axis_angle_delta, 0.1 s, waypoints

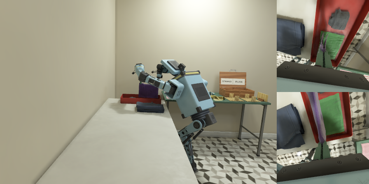R 411 115 248, 6 12 -99, 70 -71 -4, 3. L 557 258 250, -13 -5 -99, 70 -71 -6, 3. Base. Camera -1203 1934 597, 72 -67 -19, -68 -74 3

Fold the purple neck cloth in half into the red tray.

right position: -1.2 1.4 -1.7; rotation: -0.33 -0.84 -0.42 2.5; gripper: 0.0
left position: -1.1 1.4 -1.8; rotation: 0.65 0.76 0.04 1.4; gripper: 0.0
base: 0.0 0.0 0.0
